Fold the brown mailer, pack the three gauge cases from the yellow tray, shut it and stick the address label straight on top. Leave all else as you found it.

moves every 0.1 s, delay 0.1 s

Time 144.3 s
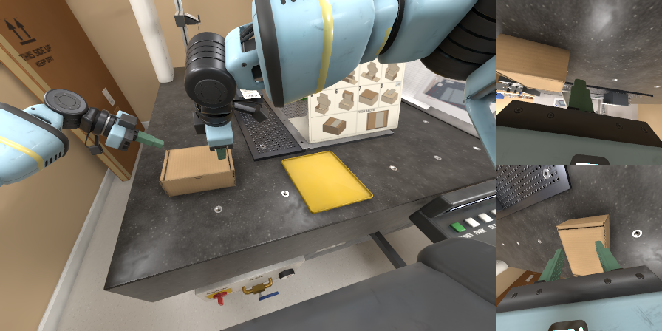C545 R484568336488590541522543412059e566502305 L431584354566571525468497595000e392550264 E486546

R528492553513500502488 L501474493480480508500
R520499557513501503500 L506475492480480508500e507469503
R515502560513501503495 L511478491481479508500e510470506
R513504561513500503500 L518483492483478508500e512473507
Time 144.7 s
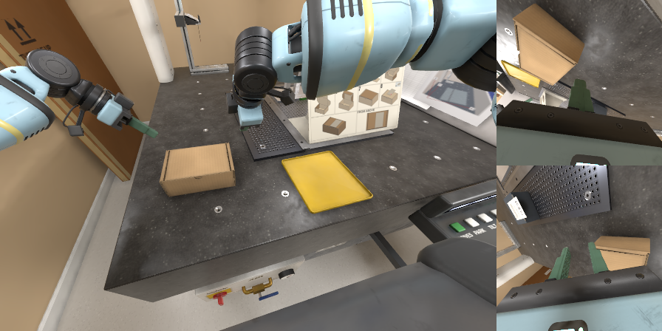C545 R496565358485581557519559422035e578506306 L432573351551584519441518579000e393538265 E486546

R512505561513500503500e500517507 L523488493484477509500
R512505560513500503500e496517508 L526492494485477509500
R511503561514500503500e494519508 L528493495486477509500
R512505561513500503500e491523509 L527496495487476510500
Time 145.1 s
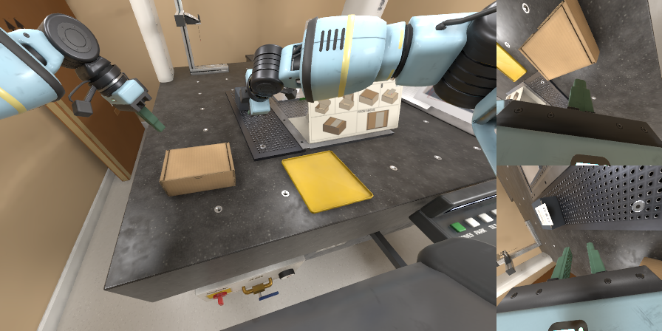C545 R501566385482568571516574434030e578513309 L441566348534593513416523549000e400527268 E486546

R512505560512500503500e488526509 L527496495489476511500
R510503555509500502500e480522508 L525495496491477510500
R508503549 L522497496492479509500
R506501537 L521496496494479509500
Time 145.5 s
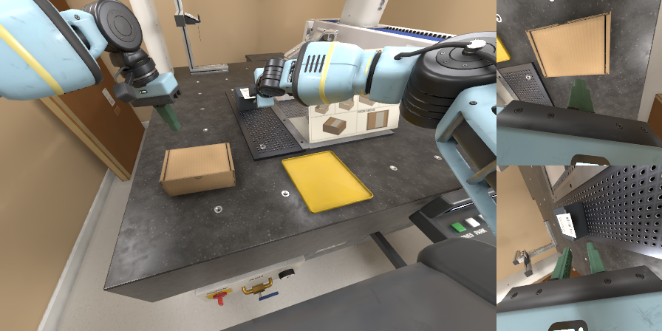C545 R506569410479555581513584447030e572523313 L453564346515599506402515513000e412519273 E486546

R502502518501500501500 L523496495494478511500
L521496496495481510500
R499499500 L513498497498490505500
L504499499499497501500
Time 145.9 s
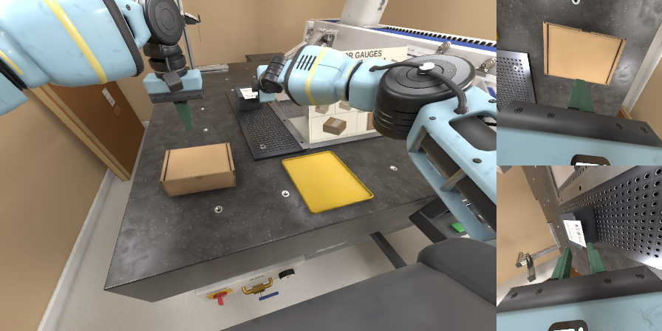C545 R508569420479554582512584448030e566529314 L462563345500600500402500481000e426516277 E486546

L499500500500499500500
L500500500500500500500
L500500500
hold
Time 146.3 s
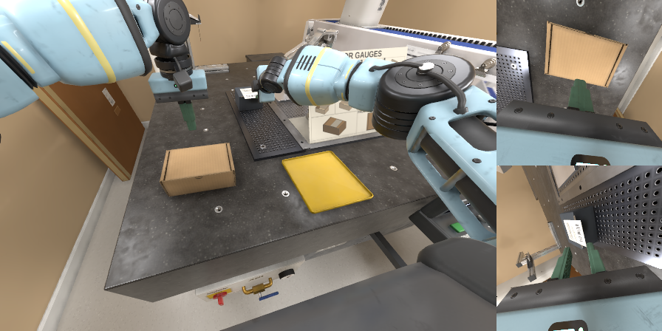C545 R508569420479553582512585448030e566529314 L463562344498600500402498478000e428516277 E486546

hold
hold
R500500499 B501500500
R501500496 B503500500
R502500493 B507500500
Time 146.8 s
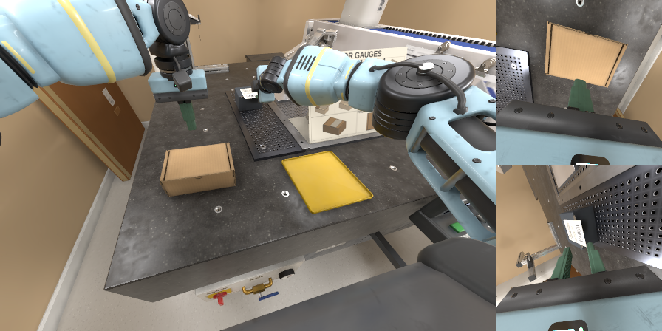C545 R507569420479553582512585448030e566528314 L463562344498600500402498478000e428516277 E486546

R502501491 L500500501 B510500500
R501501491 B511499500
R502501493 B509499500
R502500495 B506500500
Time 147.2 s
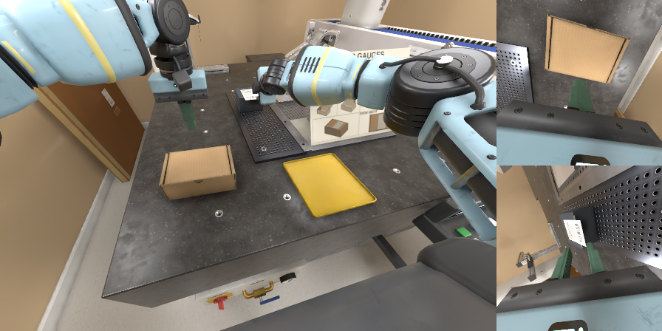C545 R508569416479553582512585448030e571526313 L463562344499600500402498478000e428516277 E486546

hold
R499499498
hold
hold
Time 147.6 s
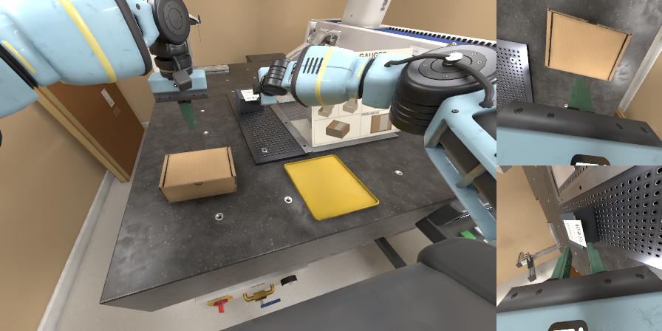C545 R509569415479553582512585448030e572526313 L463562344498600500402498478000e428516277 E486546

hold
hold
R500507504507500501500
R500515507514500503500e503514503
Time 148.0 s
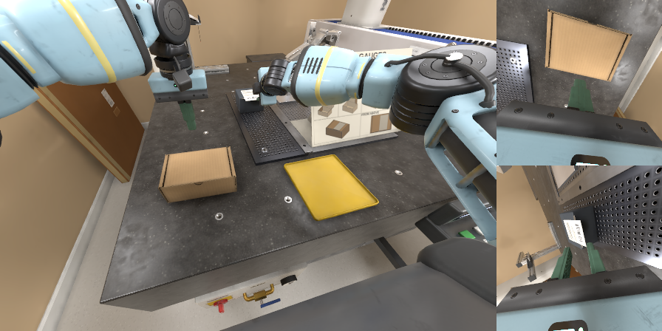C545 R509569415479552583512585449030e572526313 L463562344498600500402498478000e428516277 E486546

R499521509516499504500
R497518510517499504500
R497517511517500504500
R497512515518500504500
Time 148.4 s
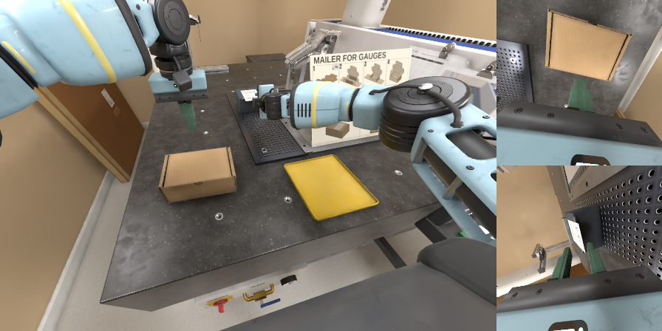C545 R508577419476530592507595471030e573536315 L463563344498600500402498478000e428516277 E486546

R496509518518499504500
R495507519514499503496
R495504520507500502500
R495500520503500501490
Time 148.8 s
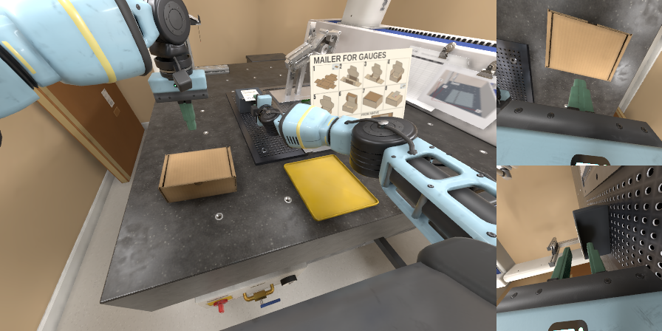C545 R506581427474509596502600492026e566553314 L463562344498600500402498478000e428516277 E486546

R496499516
R498500510500500500494
hold
R500500501500501500500
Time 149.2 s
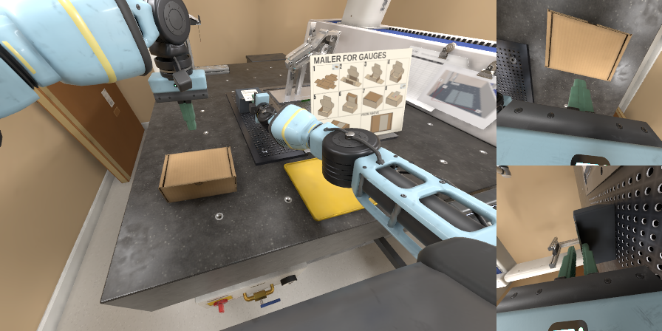C545 R504581433473507596501600493014e552558312 L463562344498600500402498478000e428516277 E486546

hold
R499500500500500500486
R500499500
hold
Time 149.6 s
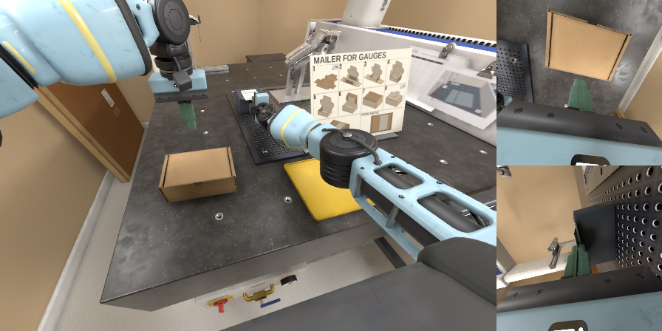C545 R504582433474508596501600492000e551558312 L463562344498600500402498478000e428516277 E486546

hold
hold
hold
R502499494
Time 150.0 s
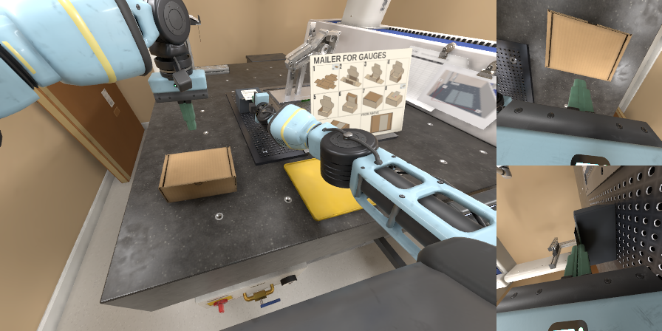C545 R504581433474507596501600493000e551558312 L463562344498600500402498478000e428516277 E486546

R503497488
R505490485
R504483483
R503475477e535472503
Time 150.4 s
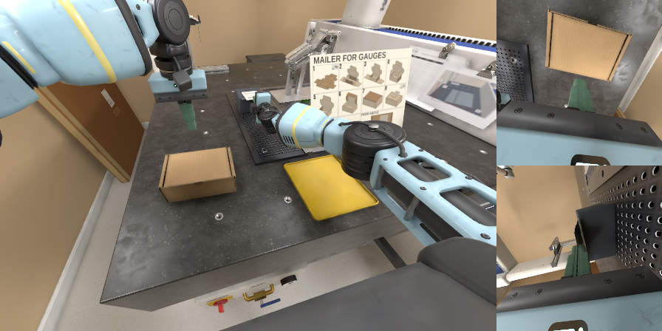C545 R506578428474507596501600493000e562555314 L463562344498600500402498478000e428516277 E486546

R502470470499500500500e536469501
R499474461498501499500e533471498
R494485450498501499500e529479496
R490494443e525487495
